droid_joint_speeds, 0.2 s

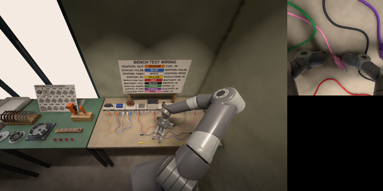R joints 63 62 47 120 -91 48 -109, 462 -147 5, -2 2 -100, -73 69 3, 28, tips 0 -28 158, 30 125 156, 0 23 160, -30 125 157. Torso joints 831. Base. Camera 21 137 906, 71 -17 -68, -23 -97 0

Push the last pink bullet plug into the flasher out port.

[-0.01, 0.01, 0.00, -0.02, 0.02, 0.02, -0.04, 0.87, 0.000, 0.006, -0.001, 0.000, 0.000, 0.000, 0.000, -0.014, 0.000, 0.000, 0.000, 0.000, 0.000, 0.000, 0.000, 0.00]
